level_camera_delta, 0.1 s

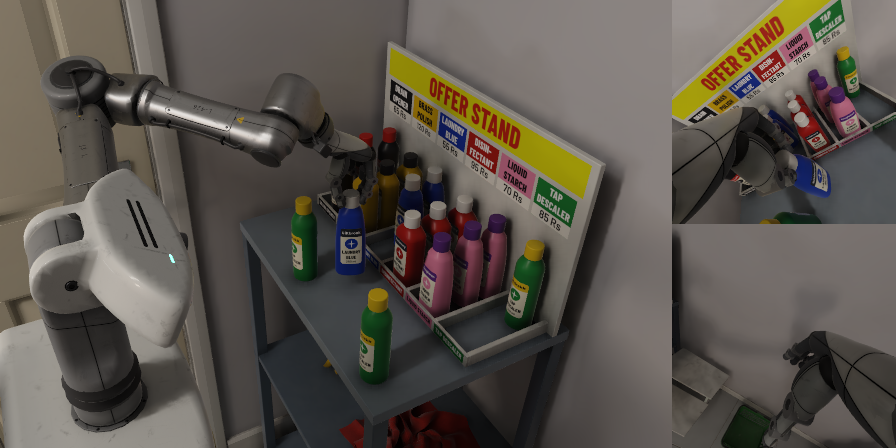R 387 391 166, 0 100 0, 89 0 45, 104, tips 9 -10 133, 25 112 135, 7 113 135, -11 113 131. L 30 618 958, 0 100 0, -84 0 -55, 22, tips 15 -31 134, 26 -69 135, 6 -70 135, -11 -47 60. Base. Camera 826, 0 58 82, 100 0 0

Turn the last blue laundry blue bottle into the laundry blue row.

R500500500 L518497524499531500486t502472490i498514495m500513495r500500500 B500500500
